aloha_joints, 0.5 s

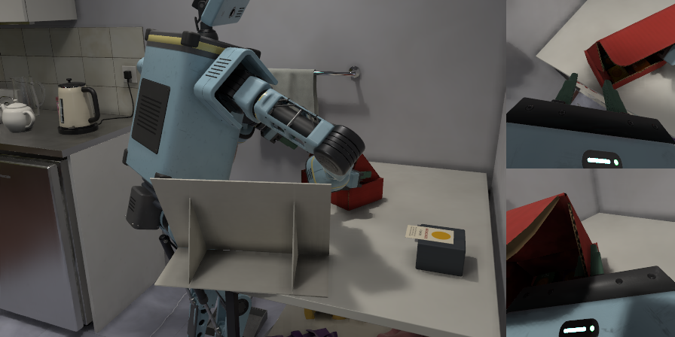R joints 59 68 -94 121 -49 -63 119, 467 -314 106, 99 3 -15, 3 -100 -2, 2. L joints 46 2 -74 129 -19 -108 29, 350 -60 182, 77 -19 -61, -47 -82 -34, 47. Torso joints 478. Base. Camera -614 -1395 641, 49 81 -32, 85 -52 -3
[0.799, 0.028, -1.285, 2.246, -0.325, -1.891, 0.505, 0.43, 1.027, 1.184, -1.636, 2.116, -0.862, -1.104, 2.070, 0.02, 0.478, 0.000, 0.000, 0.000]

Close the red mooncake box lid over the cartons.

[0.994, 0.000, -1.137, 2.217, 0.174, -2.015, 0.452, 0.46, 1.025, 1.179, -1.635, 2.114, -0.868, -1.116, 2.067, 0.00, 0.477, 0.000, 0.000, 0.000]
